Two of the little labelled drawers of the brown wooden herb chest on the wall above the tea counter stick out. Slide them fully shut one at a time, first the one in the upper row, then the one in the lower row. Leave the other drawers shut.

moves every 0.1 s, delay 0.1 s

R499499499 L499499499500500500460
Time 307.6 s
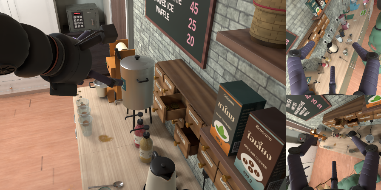C533 R478561367538553576579525443102e374548294 L382594443580542457449508414102e291549395

L503501498499499500460
L509504498498498500460
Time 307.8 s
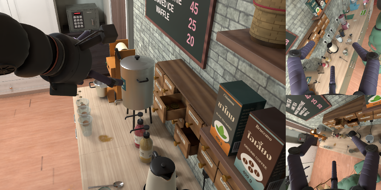C533 R478561367538553576579525443102e374548294 L382594443580542457449508414102e291549395

L521511496496496499500
L534518495494494498460
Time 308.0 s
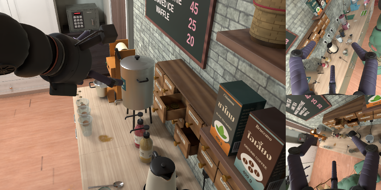C533 R478561367538553576578525443102e374548294 L384595443580542458451507413093e291549395

L546525494492492498460
L554530493491490498460
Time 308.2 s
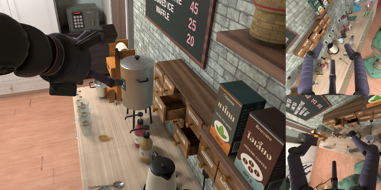C533 R478561367538554576578525443102e374548294 L390599442582539459454504411055e292549397

L558532493491489498462
L559534492491489498500
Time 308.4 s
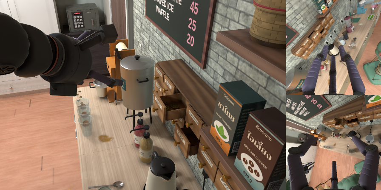C533 R478561367538554576578525443102e374548293 L400604442585536462459500409026e296550401

R499498498 L559534493491490498500
L560533493491490498500
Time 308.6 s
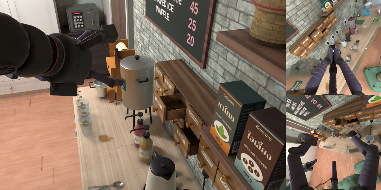C533 R478561367538554576578525443102e374548294 L411610441588533465465495407006e301552404

L560532494491489498500
L561532494491489498500
